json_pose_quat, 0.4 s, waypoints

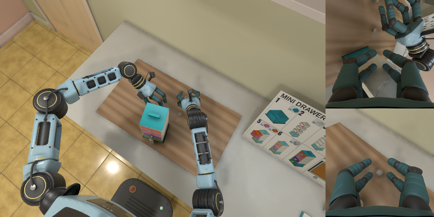R 687 48 924, 65 47 -60, 63 -77 9, 34, tips 18 -25 131, 19 25 131, -19 24 131, -19 -25 131. L 557 123 984, -3 -72 -69, 18 -69 71, 12, tips 19 14 131, 19 -14 131, -19 -15 131, -19 15 131. Base. Camera 253 -72 1855, 31 19 -93, 51 -86 0
{"right": {"position": [0.687, 0.048, 0.924], "rotation": [0.114, -0.835, -0.318, -0.434], "gripper": 0.034, "thumb": [0.018, -0.025, 0.131], "index": [0.019, 0.025, 0.131], "middle": [-0.019, 0.024, 0.131], "ring": [-0.019, -0.025, 0.131]}, "left": {"position": [0.557, 0.123, 0.984], "rotation": [0.389, 0.917, 0.076, -0.047], "gripper": 0.012, "thumb": [0.019, 0.014, 0.131], "index": [0.019, -0.014, 0.131], "middle": [-0.019, -0.015, 0.131], "ring": [-0.019, 0.015, 0.131]}, "base": [0.000, 0.000, 0.000]}

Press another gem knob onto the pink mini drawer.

{"right": {"position": [0.703, 0.057, 0.924], "rotation": [0.134, -0.850, -0.272, -0.431], "middle": [-0.019, 0.025, 0.131]}, "left": {"rotation": [0.390, 0.916, 0.081, -0.044], "gripper": 0.013, "thumb": [0.019, 0.015, 0.131], "index": [0.019, -0.015, 0.131]}}
